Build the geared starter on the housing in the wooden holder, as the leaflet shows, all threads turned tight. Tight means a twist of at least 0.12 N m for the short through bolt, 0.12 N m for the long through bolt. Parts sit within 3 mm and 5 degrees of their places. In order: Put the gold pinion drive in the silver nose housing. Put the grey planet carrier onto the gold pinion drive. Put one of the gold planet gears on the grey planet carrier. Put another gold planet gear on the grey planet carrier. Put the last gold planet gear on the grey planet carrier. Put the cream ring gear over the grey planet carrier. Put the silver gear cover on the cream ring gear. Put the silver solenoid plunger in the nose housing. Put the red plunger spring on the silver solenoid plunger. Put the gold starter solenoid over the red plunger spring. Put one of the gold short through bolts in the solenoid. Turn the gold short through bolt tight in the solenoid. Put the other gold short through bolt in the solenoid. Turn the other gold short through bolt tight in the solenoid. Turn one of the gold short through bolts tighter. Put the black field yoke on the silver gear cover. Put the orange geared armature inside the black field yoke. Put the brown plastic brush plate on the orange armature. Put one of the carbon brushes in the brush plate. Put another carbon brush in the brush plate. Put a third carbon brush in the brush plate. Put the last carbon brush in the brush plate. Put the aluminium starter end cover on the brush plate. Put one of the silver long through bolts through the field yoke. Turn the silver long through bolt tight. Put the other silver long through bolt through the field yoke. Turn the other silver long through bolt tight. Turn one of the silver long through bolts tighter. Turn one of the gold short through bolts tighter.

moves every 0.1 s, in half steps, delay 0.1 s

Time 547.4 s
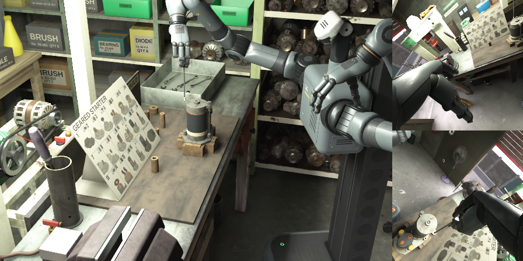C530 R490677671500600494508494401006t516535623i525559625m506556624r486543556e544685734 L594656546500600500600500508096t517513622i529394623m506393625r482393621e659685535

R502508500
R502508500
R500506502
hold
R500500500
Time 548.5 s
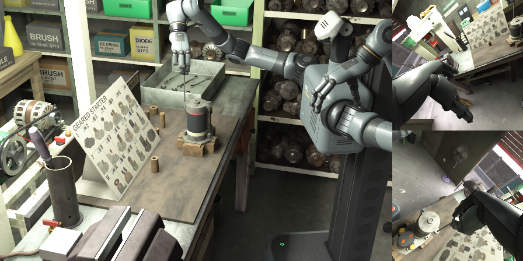C530 R490686671500600494509494401006t516535623i525559625m506556624r486543556e545690736 L594656546500600500600500508096t517513622i529394623m506393625r482393621e659686535

R500560502
R500560500
R500556500
R500550500
R500530500
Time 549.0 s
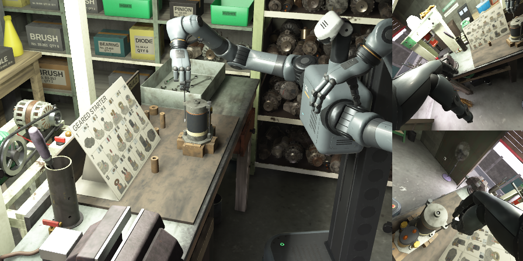C530 R490702672500600494509494401006t516535623i525559625m506556624r486543556e547699742 L594656546500600500600500508096t517513622i529394623m506393625r482393621e659686535

hold
hold
hold
hold
hold
R502510500
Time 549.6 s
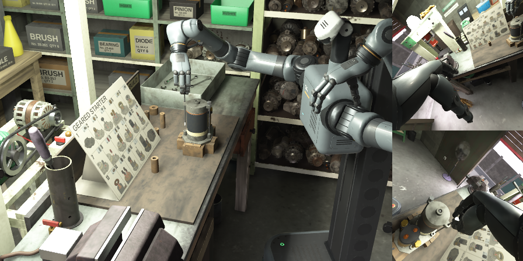C530 R491704672500600494509494401006t516535623i525559625m506556624r486543556e547702743 L594656546500600500600500508096t517513622i529394623m506393625r482393621e659686535

R502520500
R500522500
R500518500
R500514502
R500510502
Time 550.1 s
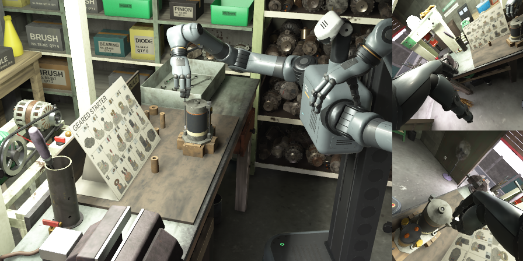C530 R491708671500600494509494401006t516535623i525559625m506556624r486543556e548704744 L594656546500600500600500508096t517513622i529394623m506393625r482393621e659686535

R500508500
R500510500
R500510500
R500508500
hold
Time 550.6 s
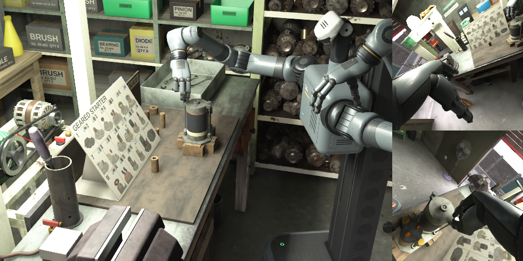C530 R491711672500600494509494401006t516535623i525559625m506556624r486543556e548705745 L594656546500600500600500508096t517513622i529394623m506393625r482393621e659686535

hold
hold
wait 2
R502498500502512500500
R502498500504528498500
R502500502504552498500
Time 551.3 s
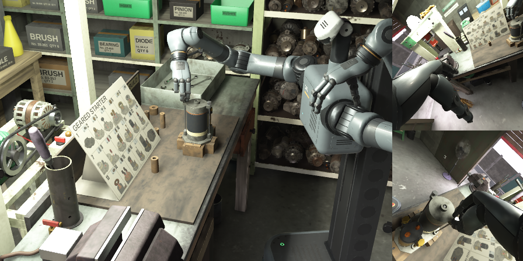C530 R491712671500600495502495400006t516535623i525559625m506556624r486543556e550706746 L594656546500600500600500508096t517513622i529394623m506393625r482393621e659686535

R502500502502574500500
R504500500500586500500e537484551
R502500500500588500500t504514495i499489496
R502500500500586500500
R502500498500586500500
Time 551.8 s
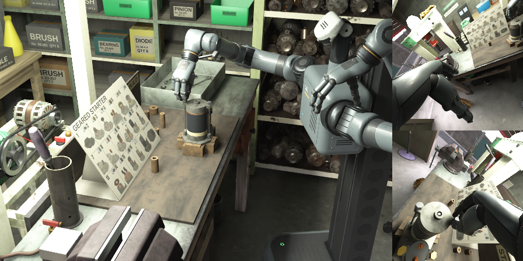C530 R491712671498600497444496417006t516536623i525559625m506557624r486543556e556703756 L594656546500600500600500508096t517513622i529394623m506393625r482393621e659686535

R502500498500588500500
R502500498500588500500
R500500496500586500500
R500500496500586500500t502514495m500495498
R500500496500588500500e460480441
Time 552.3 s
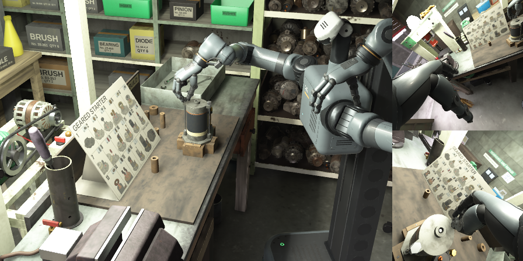C530 R491712671496600499402496483006t517535623i525559625m506556624r486543556e554699752 L594656546500600500600500508096t517513622i529394623m506393625r482393621e658686535

R499500494502588500500e466446441
R499500494502588500500e474422440
R498500496500584500500e482418439
R498500496500568500500e489432445
R498500496500550500500e498440458
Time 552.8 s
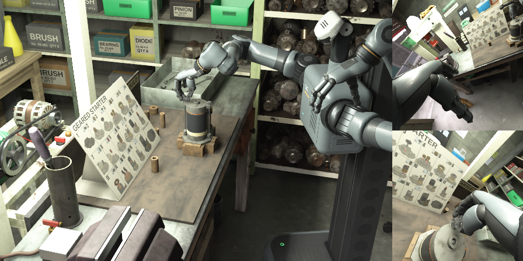C530 R491712671497600503423496563006t516535623i525558625m506556624r486543556e546682735 L594656546500600500600500508096t517513622i529394623m506393625r482393621e659686535

R498500498500528500500
hold
hold
hold
Rt502508498i500495498m500497499
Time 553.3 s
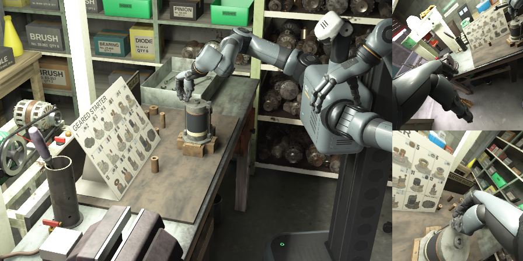C530 R490712671497600504435495576006t516535623i525558625m506556624r486543556e546677732 L594655546500600500600500508096t517513622i529394623m506393625r482393621e659686535

Rt500501500i500499500m500500501
Rt500499500i500501500m500501500
Rt500498500i500502500m500502500
Rt500498500i500502500m500503500
Rt500498500i500503500m500503500
Rt501496500i500504500m500506500r500498504
Rt501497500m500507499r500497506
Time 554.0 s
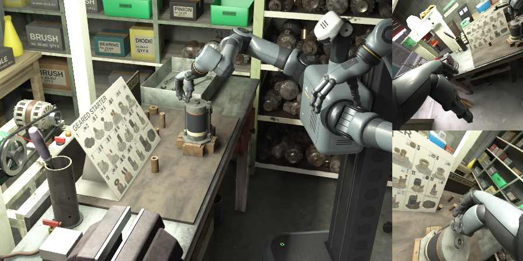C530 R490712670497600504435495575014t516532623i525562625m506560625r486543557e546677732 L594656546500600500600500508096t517513622i529394623m506393625r482393621e659686535

Rm500505499r500498507
Rm500501500r500499506
Rr500500504
hold
R500500500500494500500r500500501e504488504
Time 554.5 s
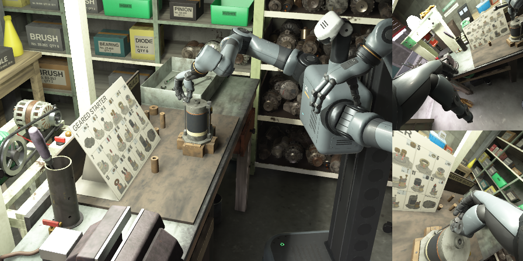C530 R490712670497600504435495575020t517529623i525565625m506565625r487540566e546677732 L594656546500600500600500508096t517513622i529394623m506393625r482393621e659686535

R502498500500482500500r500500501e513476515
R502496500500458500500e529462535
R502498502500426500500e544472564
R504498504500406500500
R505500506500398500500
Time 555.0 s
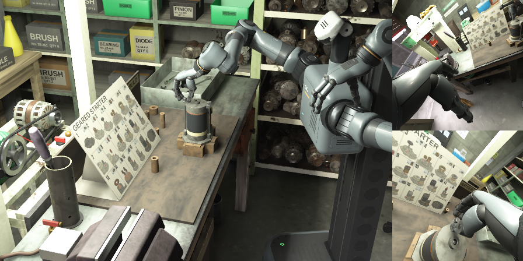C530 R491712670496600502406496535020t517529623i525565625m506565625r487540567e554672744 L594656546500600500600500508096t517513622i529394623m506393625r482393621e659686535

R501500506500396500500
R500500504500396500500
R500498504498396500500
R500498504498398500500
R499498506498398500500
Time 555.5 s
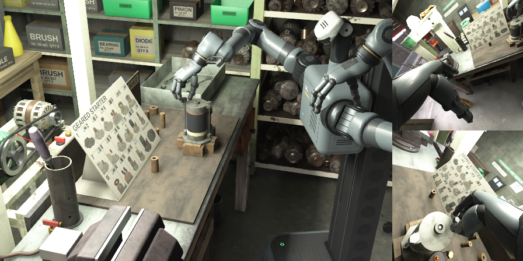C530 R491712671497600499412497452020t517529623i525565625m506565625r487540567e563677758 L594656546500600500600500508096t517513622i529394623m506393625r482393621e659686535

R498500504498400500500
R496500502498400498500
R496498500500400498500
R498498500500396498500e440524441
R498500500500396500500
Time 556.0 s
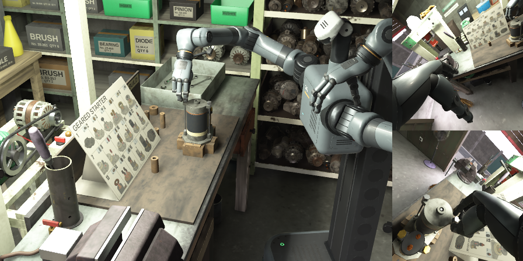C530 R491712672500600497496497400020t517529623i525565625m506565625r487540567e555685752 L594656546500600500600500508096t517513622i529394623m506393625r482393621e659686535

R498500500500408500500
R498502500500432498500
R500500500502456498500
R502500500502480500500
hold
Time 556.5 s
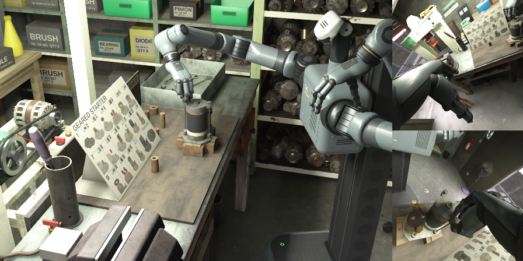C530 R490712672502600496548496412020t517529623i525565625m506565625r487540567e546687739 L594656546500600500600500508096t517513622i529394623m506393625r482393621e659686535

R500500502
hold
hold
hold
Rt500505500i499495500m500495500
R500502502
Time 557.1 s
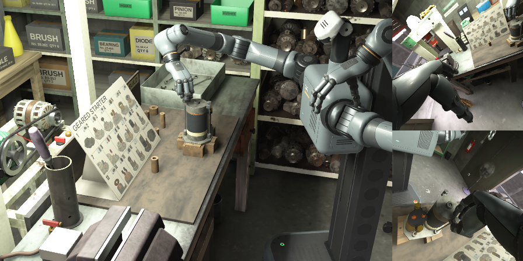C530 R490712672502600497548496412020t517529623i525565625m506565625r487540567e546687738 L594656546500600500600500508096t517513622i529394623m506393625r482393621e659685535

Ri499494500m500495500
R500500500500502500500t500504500i499494500m500495500
R500500500500512500500t500504500i500499500m500495500e505494512
R500500502500528500500t500501499i500497499m500499499
R500500502500558500500t501506498i500495498m500498498r500500499
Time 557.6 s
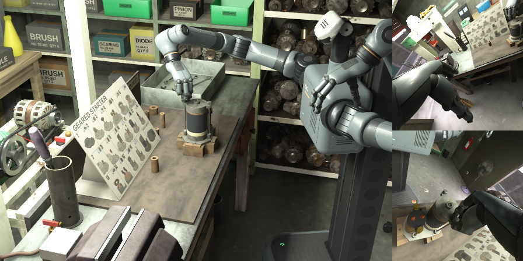C530 R491712672502600497539496408009t517534624i525560625m506559625r487540567e547687741 L594656546500600500600500508096t517513622i529394623m506393625r482393621e659685535

R502500500500586500500t501511496i499493497m500496497r500500497e553486577
R504498500498600500500t502512496i499493497m500494497
R504498500498604500500r500500497
R502498500498602502500r500500497
R502498498498600502500r500500497e545464530
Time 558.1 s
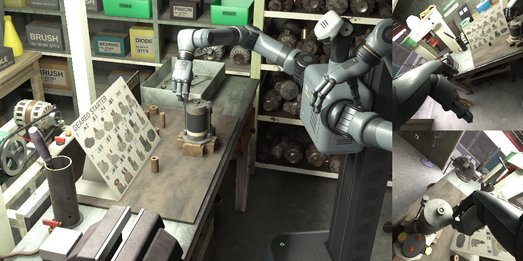C530 R491712672499600497463497407006t517536623i524558624m506559624r487540563e559683756 L594656546500600500600500508096t517513622i529394623m506393625r482393621e659685535

R500498498498598502500r500500497
R500498498500598500500r500500497
R500498496500600500500
R498498496498602502500t501510497r500501498
R498498496498602502500
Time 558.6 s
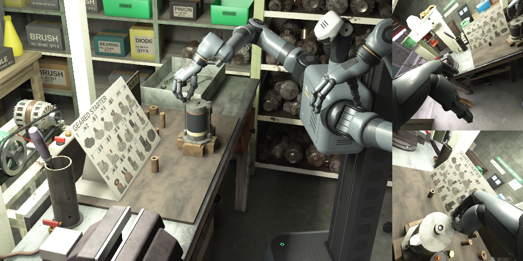C530 R491712671497600500404497473006t517536623i524558624m506559624r487540559e563676758 L594656546500600500600500508096t517513622i529394623m506393625r482393621e659686535

R498498496500602500500e451478430
R496498496500604500500r500501499
R496500496500602500500e455474410
R498500498502584500500e472462420
R498498498502558500500e492454438
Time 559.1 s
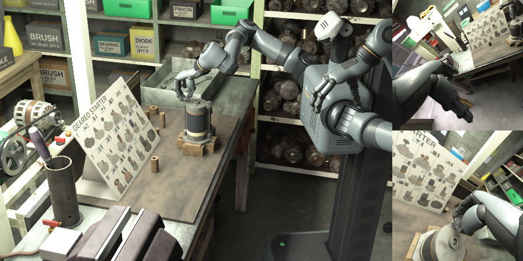C530 R490712671496600503421496561006t515536623i524557624m506559624r487542557e551671740 L594656546500600500600500508096t517513622i529394623m506393625r482393621e659686535

R500498498500532500500
R500498500
R500500500500502498500t504509497i500496499r500501499
Rt503507498i500497500m500495498
Rm500496498
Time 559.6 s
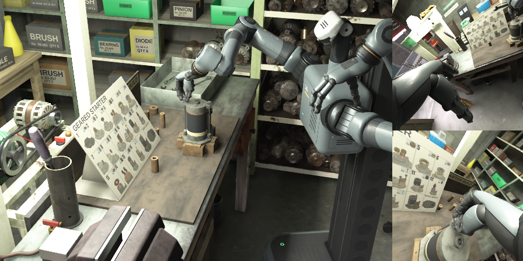C530 R490712671497600504435495576006t516536623i524557624m506559624r486543557e550666731 L594656546500600500600500508096t517513622i529394623m506393625r482393621e659686535

Rt500503499i500499499m500498499
Rt499500500i500500499m500501500r500499501
Rt499499500i500501499
Rt499498500i500502500m500502500
Rt500497500i500502500m500502500
Rt500496500i500503500m500503500
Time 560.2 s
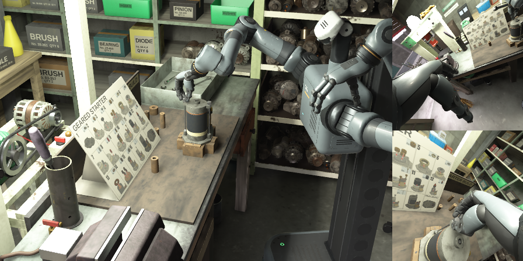C530 R490712670497600504435495575011t516534623i525559624m506561625r487542557e550666731 L594656546500600500600500508096t517513622i529394623m506393625r482393621e659686535

Rt500498500
Rt500498500i500503500r500499502
Rt501499500m500501500r500499505
Ri500502501r500499505
Rt501499501i500502501r500499506
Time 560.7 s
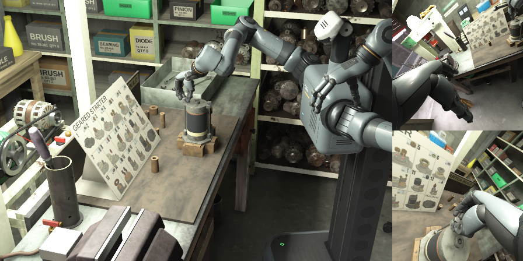C530 R490712670497600504435495575017t516530623i525563624m506564625r487541560e550666731 L594656546500600500600500508096t517513622i529394623m506393625r482393621e659686535

Rr500499505
R500498500500490500500e511484505
R500498500500478500500e519476514
R502498502500448500500
R502500502500418500500
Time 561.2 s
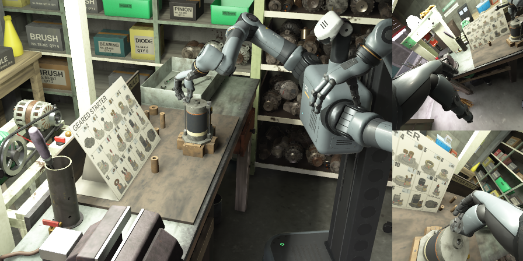C530 R490712670497600504426495567019t517529624i525564625m506564625r487540566e552663732 L594656546500600500600500508096t517513622i529394623m506393625r482393621e659686535

R503500506500402500500
R503498506498396500500
R502498504498396500500
R502498504500398500500e546522562
R500500504500400500500
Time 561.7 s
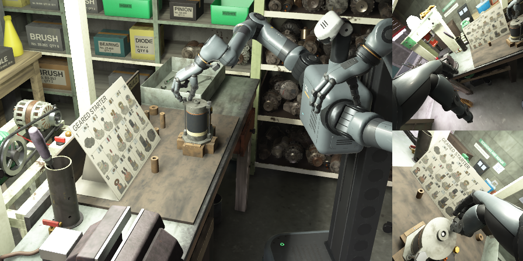C530 R491712671497600500404497474019t517529624i525564625m506564625r487540566e565670756 L594656546500600500600500508096t517513622i529394623m506393625r482393621e659686535

R498498504498400500500
R498500504498402500500
R496498504498404500500e478536498
R496498502498404498500
R498500502500402498500
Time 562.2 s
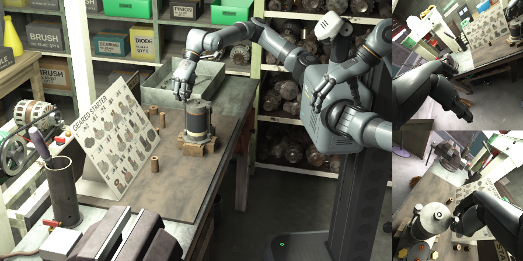C530 R491712672498600497461497408019t517529624i525564625m506564625r487540566e563677757 L594656546500600500600500508096t517513622i529394623m506393625r482393621e659685535

R498500500500398500500
R498500500500396498500
R498500500500408498500
R498502500500432498500
R500502500502460498500
